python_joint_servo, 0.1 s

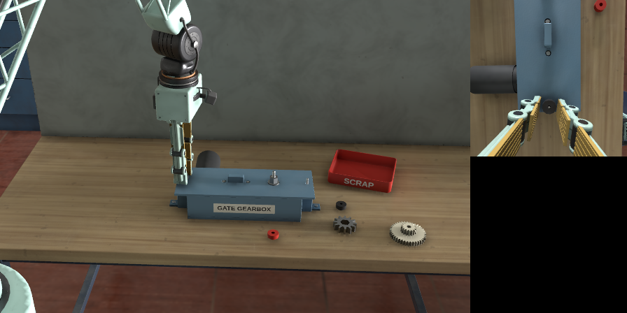R joints 33 32 123 0 25 -114, 552 -341 102, 0 0 -100, -99 16 0, 33. Torso joints 150. Base. Camera -731 -521 884, 87 3 -50, 4 -100 1
arm.servo_j([0.579, 0.558, 2.142, 0.001, 0.442, -1.995])
arm.gripper.move(0.033)
torso.move(0.150)
base.move(0.000, 0.000, 0.000)

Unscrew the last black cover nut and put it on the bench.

arm.servo_j([0.580, 0.558, 2.142, 0.002, 0.442, -1.640])
